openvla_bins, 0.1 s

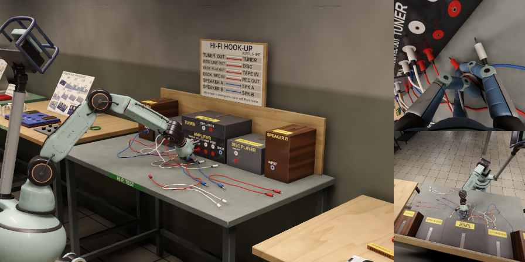R -19 133 2485, 36 53 77, -35 84 -42, 16, tips 0 28 102, 9 4 144, -9 4 144. Base. Camera 745, 0 -97 -24

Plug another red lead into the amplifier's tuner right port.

128 128 128 128 128 128 2 128 128 128 128 128 128 128 128 128 128 128 128
